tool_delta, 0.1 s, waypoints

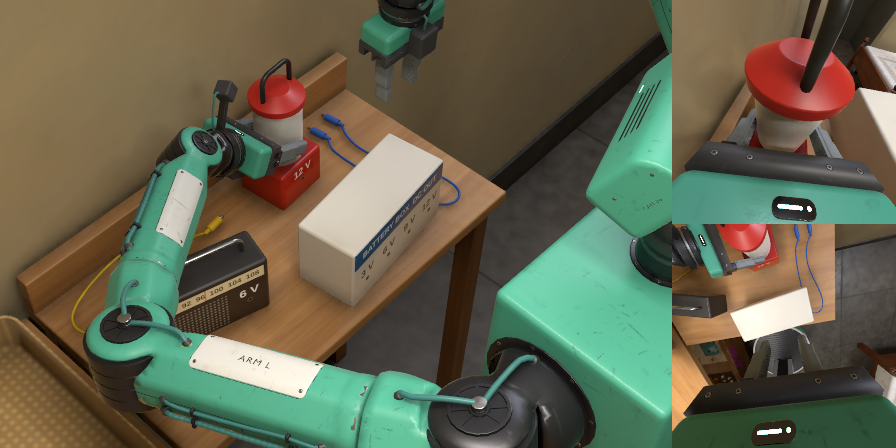R 88 1004 1105, -3 100 3, 69 0 73, 41. L -79 1206 1205, 54 47 70, 79 -1 -61, 73. Base. Camera 1311, 1 76 65, 100 -1 0

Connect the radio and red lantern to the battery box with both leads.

R517508520500504497488 L497497501501500501490 B500500500
